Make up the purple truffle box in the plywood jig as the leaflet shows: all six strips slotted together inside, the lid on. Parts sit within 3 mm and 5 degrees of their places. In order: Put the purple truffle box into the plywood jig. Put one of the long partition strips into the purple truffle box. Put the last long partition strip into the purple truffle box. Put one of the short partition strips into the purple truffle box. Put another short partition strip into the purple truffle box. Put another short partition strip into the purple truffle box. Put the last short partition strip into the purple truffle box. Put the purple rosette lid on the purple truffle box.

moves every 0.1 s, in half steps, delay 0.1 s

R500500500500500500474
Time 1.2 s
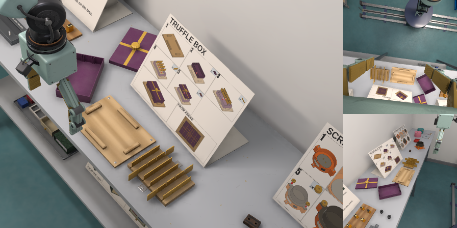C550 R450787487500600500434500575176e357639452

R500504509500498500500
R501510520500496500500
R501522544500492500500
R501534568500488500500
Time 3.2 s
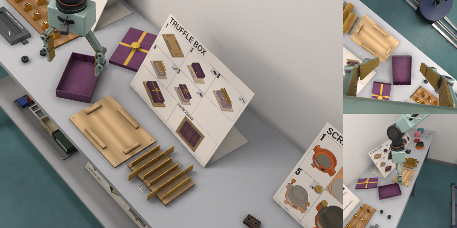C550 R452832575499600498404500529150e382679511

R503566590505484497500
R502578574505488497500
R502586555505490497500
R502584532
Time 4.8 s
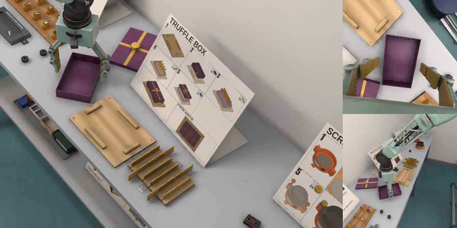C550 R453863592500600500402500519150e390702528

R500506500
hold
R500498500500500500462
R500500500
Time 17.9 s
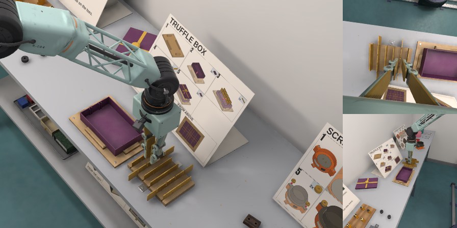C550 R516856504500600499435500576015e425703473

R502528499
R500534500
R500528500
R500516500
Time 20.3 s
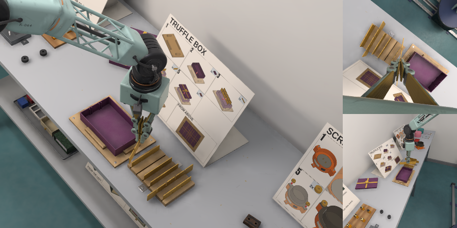C550 R506847517500600499404500530001e417695480

R475500532501462502500
R473500533501462502500
R473500533502462499500
R473500533503462501500
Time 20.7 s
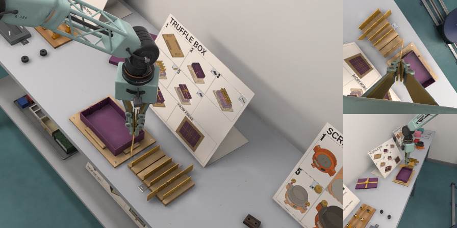C550 R501847524500600499400500501001e414694484

R473500533501460502500
R473500533501460502500
R473500533500462500500
R473498533500462500500
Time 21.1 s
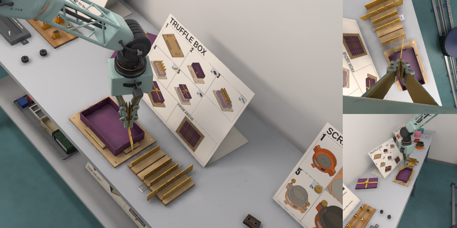C550 R495847531500600500404500472001e411692488

R474500534501462502500
R476500534501462502500
R475500532501462502500
R478502528500466500500
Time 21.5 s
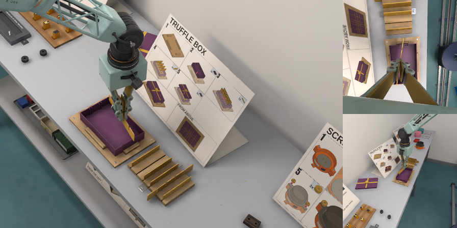C550 R490847538499600499416499446001e408692493

R482508522500474500500
R489518514503484501500
R494524507503492501500
R498518501
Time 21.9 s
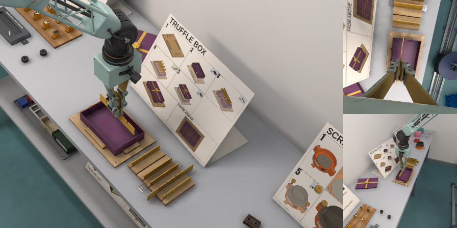C550 R487851541500600500424499435001e407693495

hold
hold
hold
hold
R500502500
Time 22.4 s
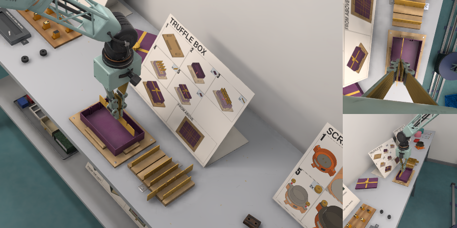C550 R487851541499600500424500435001e408693495

R500504500
R500508500
R500510500499498498500
R500512500
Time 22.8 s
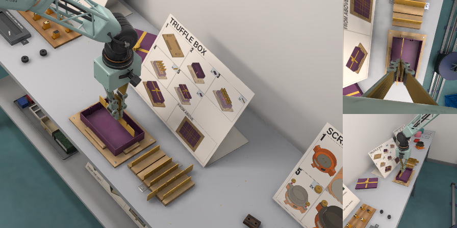C550 R487853541500600500424500435001e408694495

R500512500
R500512500
R500512500
R500512500
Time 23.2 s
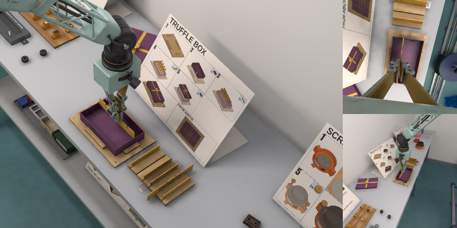C550 R487855541500600500424500434001e409695496

R500512500
R500512500
R500510500
R500510500
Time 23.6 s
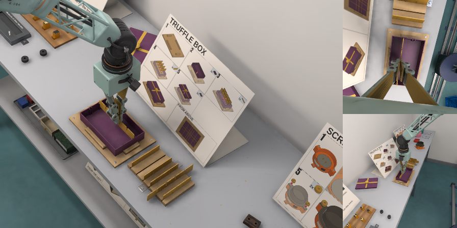C550 R487858541500600500424500435001e410696496

R500512500
R501512502
R501512502
R500508500
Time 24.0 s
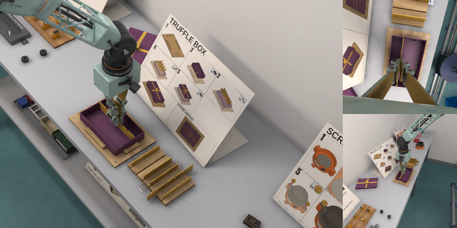C550 R487860541500600500424500435001e410698497

R499506498
hold
R500502500
hold
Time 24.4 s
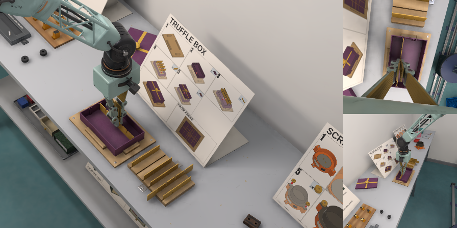C550 R487861541501600500424500435001e410698497

hold
R500502500501500502510
R500502500500500500508
hold
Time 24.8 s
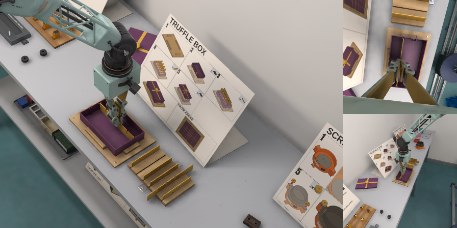C550 R487861541500600499424500435009e411698497

hold
hold
hold
R500492500
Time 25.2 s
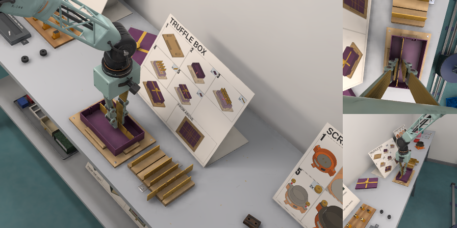C550 R487861541500600499424500435014e411698497

R500478500
R503462496500504500500
R507452492500508500500
R515460484501514502500
